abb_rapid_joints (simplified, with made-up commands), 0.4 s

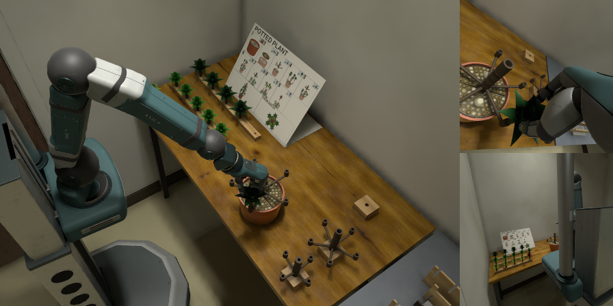R joints 31 8 126 9 -9, 475 -235 981, -5 -9 -100, 92 -39 -1, 18, tips 15 22 124, 15 66 125, 6 45 62. Torso joints 598. Base. Camera 104 -806 1976, 29 56 -77, 88 -47 0
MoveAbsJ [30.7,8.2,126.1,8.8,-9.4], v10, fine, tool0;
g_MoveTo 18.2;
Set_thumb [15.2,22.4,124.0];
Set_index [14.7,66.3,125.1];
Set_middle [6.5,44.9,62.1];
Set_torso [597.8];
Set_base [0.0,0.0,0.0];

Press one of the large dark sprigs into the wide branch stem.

MoveAbsJ [30.8,8.8,126.5,7.7,-12.1], v20, fine, tool0;
g_MoveTo 3.5;
Set_thumb [16.3,41.9,118.9];
Set_index [17.6,45.5,118.2];
Set_middle [6.5,44.9,62.2];
